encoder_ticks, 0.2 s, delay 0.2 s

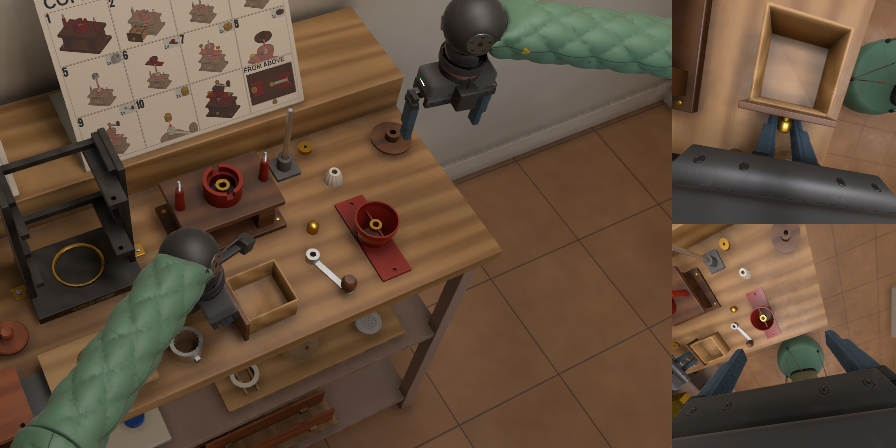R joints 106 26 -86 100 -74 98 -104, 720 28 1067, 0 0 -100, 0 -100 0, 110. L joints 115 76 -122 120 100 -68 -41, 631 408 812, 4 -26 -97, -99 -16 0, 19. Torso joints 507. Camera -20 624 2065, 49 -30 -82, -36 -93 12
3259,2341,1066,3182,1208,3162,860,110,3353,2914,656,3413,3191,1271,1576,19,507

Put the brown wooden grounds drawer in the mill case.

3260,2341,1067,3182,1209,3162,860,110,3392,2916,632,3422,3200,1265,1595,10,506
